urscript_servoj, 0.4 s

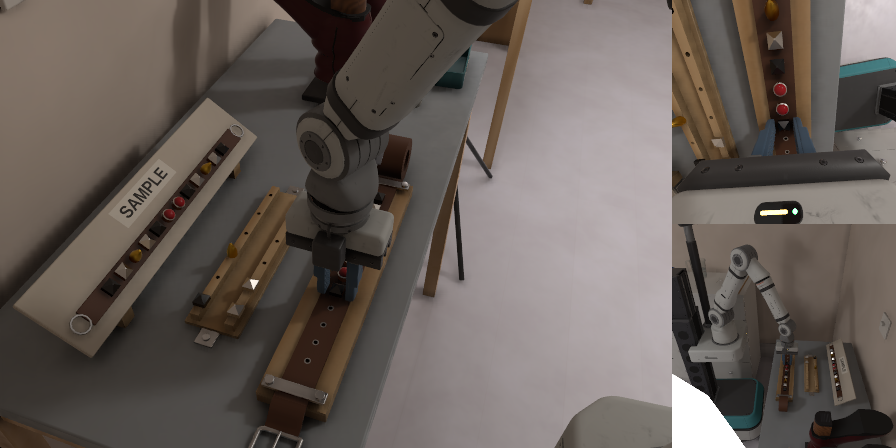R joints 29 25 124 1 30 66, 434 -209 35, 1 0 -100, -100 10 -1, 25. Torso joints 403. Camera 329 241 586, 17 -70 -70, -97 -24 1
servoj([0.5136, 0.4427, 2.1662, 0.0099, 0.5232, 1.1440])
rq_move(196)
set_torso([0.403])

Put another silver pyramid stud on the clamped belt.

servoj([0.5130, 0.4284, 2.1628, 0.0091, 0.5405, 1.1452])
rq_move(193)
